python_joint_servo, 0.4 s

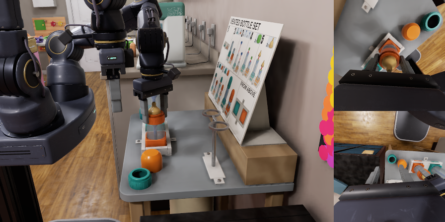R joints -82 21 -100 121 2 57 -31, 326 -283 232, 0 0 -100, -20 98 0, 55. L joints -5 69 55 93 -69 76 -145, 400 -88 115, 0 0 -100, -77 -63 0, 59. Torso joints 538. Base. Camera 440 -873 432, 0 93 -36, 100 -1 -3
right.servo_j([-1.424, 0.371, -1.750, 2.106, 0.037, 0.993, -0.536])
right.gripper.move(0.055)
left.servo_j([-0.094, 1.206, 0.962, 1.627, -1.205, 1.332, -2.529])
left.gripper.move(0.059)
torso.move(0.538)
base.move(0.000, 0.000, 0.000)

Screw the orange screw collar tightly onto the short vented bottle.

right.servo_j([-1.423, 0.371, -1.749, 2.105, 0.037, 0.993, -0.536])
left.servo_j([-0.093, 1.211, 0.963, 1.628, -1.210, 1.333, -2.577])
left.gripper.move(0.074)
